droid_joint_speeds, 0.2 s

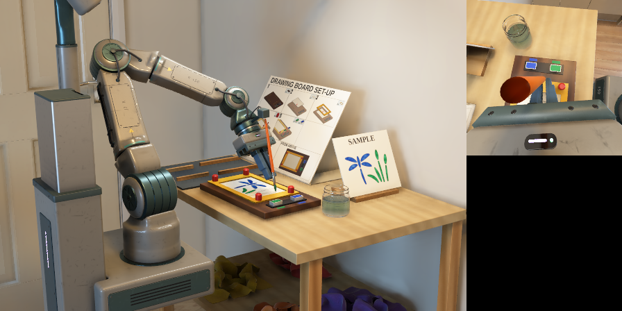R joints -98 39 -102 131 5 46 69, 400 -29 90, 15 -57 -81, -97 -25 0, 6. Torso joints 358. Base. Camera -645 -1563 631, 50 83 -25, 85 -52 -1

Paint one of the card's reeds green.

[0.23, 0.20, 0.51, -0.45, 0.23, 0.32, 0.23, 1.00, 0.000, 0.000, 0.000, 0.00]
